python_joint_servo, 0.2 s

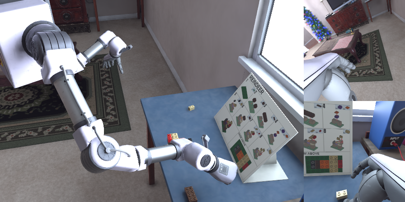R joints -12 50 81 36 -31 69, 446 -616 825, 37 34 -86, 58 -81 -8, 31, tips 15 15 124, 23 78 126, 5 44 74, -11 40 66, -27 37 59. L joints 18 -1 96 140 104 -98, 520 273 865, 13 1 -99, 4 -100 0, 96, tips 15 12 123, 26 -105 124, 5 -106 125, -16 -106 122, -40 -102 103. Torso joints 493. Base. Camera -181 -999 1664, 49 64 -59, 79 -61 -2
right.servo_j([-0.210, 0.864, 1.412, 0.635, -0.540, 1.197])
right.gripper.move(0.031)
right.move_thumb(0.015, 0.015, 0.124)
right.move_index(0.023, 0.078, 0.126)
right.move_middle(0.005, 0.044, 0.074)
right.move_ring(-0.011, 0.040, 0.066)
right.move_little(-0.027, 0.037, 0.059)
left.servo_j([0.311, -0.021, 1.668, 2.445, 1.819, -1.714])
left.gripper.move(0.096)
left.move_thumb(0.015, 0.012, 0.123)
left.move_index(0.026, -0.105, 0.124)
left.move_middle(0.005, -0.106, 0.125)
left.move_ring(-0.016, -0.106, 0.122)
left.move_little(-0.040, -0.102, 0.103)
torso.move(0.493)
base.move(0.000, 0.000, 0.000)

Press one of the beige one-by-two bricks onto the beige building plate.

right.servo_j([-0.103, 0.865, 1.289, 1.026, -0.549, 0.658])
right.move_thumb(0.016, 0.015, 0.124)
right.move_middle(0.005, 0.044, 0.073)
right.move_little(-0.027, 0.038, 0.060)
